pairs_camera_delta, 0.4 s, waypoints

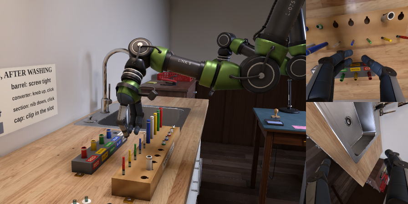R 256 -104 1359, -58 58 57, -53 -80 28, 126, tips 0 -75 146, 12 74 147, -12 74 147. L -69 86 794, -1 98 22, -43 19 -88, 20, tips 0 19 145, 12 -18 147, -12 -18 146. Base. Camera 365, 2 -98 -20

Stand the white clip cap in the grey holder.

R: position x=+0 y=+0 z=+0 index index_x=+0 index_y=+0 index_z=+0 middle middle_x=+0 middle_y=+0 middle_z=+0 | L: position x=+50 y=+30 z=-86 rotation rx=-0.7 ry=-1.6 rz=+0.2 thumb thumb_x=+0 thumb_y=-1 thumb_z=+0 index index_x=+0 index_y=-1 index_z=+0 | base forward=+0 left=+0 turn_left=+0.0
